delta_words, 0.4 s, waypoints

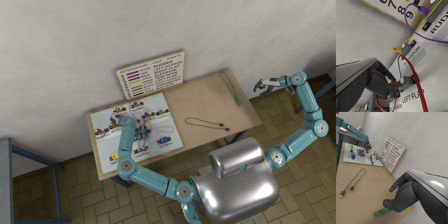R 527 1115 659, -28 95 -14, -85 -18 50, 15, tips 15 26 124, 15 68 126, 7 44 74. L -382 1297 535, -44 88 -16, 60 16 -79, 2, tips 11 -35 124, 16 -60 126, 7 -45 63. Base. Camera 1356, -2 90 43, 100 2 0

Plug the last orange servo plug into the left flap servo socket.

R left 1 up 1 open 1t500499501i500500500m500500500 L left 2 down 4 near 3 cw 10 close 2t507478492i505526489 B500500500
